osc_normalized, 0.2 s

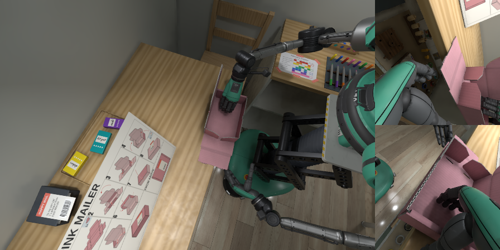R 410 -65 825, 3 -15 -99, -8 98 -16, 86, tips 15 -4 124, 21 97 125, 4 98 125, -12 98 121, -27 98 106. L 289 224 805, 40 -91 10, -77 -27 58, 96, tips 15 12 123, 21 -105 124, 4 -106 126, -12 -107 122, -28 -104 102. Base. Camera 472 417 1570, 11 -36 -93, -93 -36 2

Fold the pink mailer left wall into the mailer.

[0.000, 0.000, 0.000, 0.000, 0.000, 0.000, -0.99, 0.000, 0.000, 0.000, 0.000, 0.000, 0.000, 0.000, 0.000, 0.000, 0.000, 0.000, 0.000, 0.000, 0.000, 0.000, 0.031, -0.009, 0.058, 0.011, -0.021, -0.013, -0.63, 0.000, -0.084, 0.001, 0.000, 0.072, 0.001, 0.000, 0.070, 0.000, 0.000, 0.072, 0.000, -0.001, 0.050, 0.029, 0.000, 0.000, 0.000]
